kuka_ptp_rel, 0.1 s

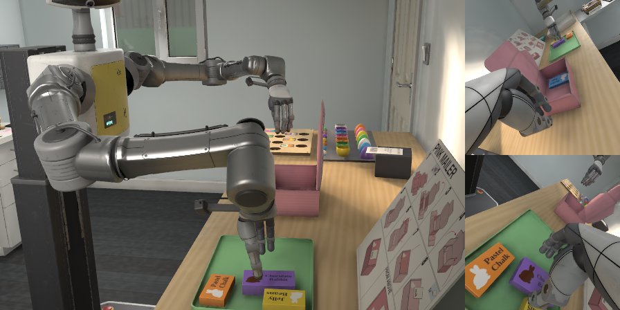R joints 47 67 -33 67 114 -93 -91, 628 -494 907, 8 4 -100, -12 99 3, 73, tips 11 6 134, 25 96 135, 7 95 135, -12 96 131. L joints 52 70 -42 118 97 -53 -14, 601 194 1003, 6 -16 -98, -36 92 -17, 6, tips 17 -39 134, 25 -61 135, 7 -61 136, -11 -62 131. Torso joints 694. Base. Camera 755 -1296 1347, -20 94 -28, 98 20 -3

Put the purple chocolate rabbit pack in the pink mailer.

R: PTP_REL {A1 -0.38, A2 -0.44, A3 -0.06, A4 -0.49, A5 -0.35, A6 0.29, A7 -0.62}
R: GRIP(72.5)
L: GRIP(5.7)
